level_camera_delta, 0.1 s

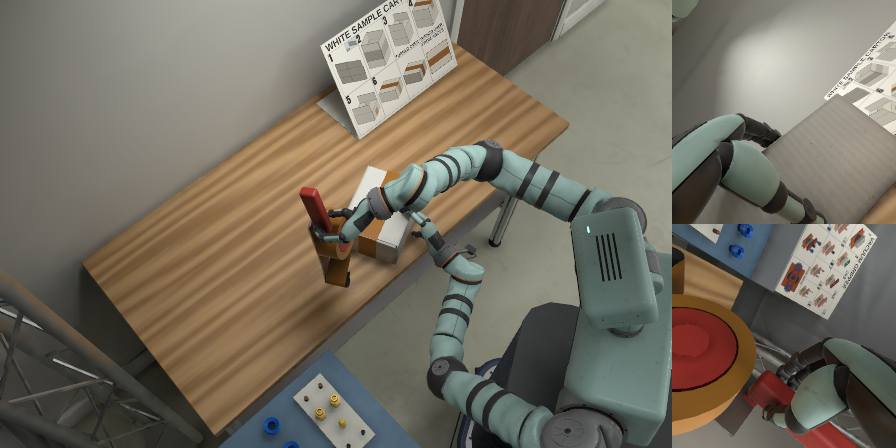R -64 1055 600, -82 41 40, -40 10 -91, 17, tips 10 24 104, 20 53 105, 3 53 105. L 142 1354 770, -62 45 65, 31 90 -32, 78, tips 13 6 105, 17 -85 105, 3 -85 105. Base. Camera 1419, -3 87 49, 100 4 0

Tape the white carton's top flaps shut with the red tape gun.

R499499501500500500484t505527489i497481492m501493498 L499505499499500498485t500500499i499517502m500515500 B500500500
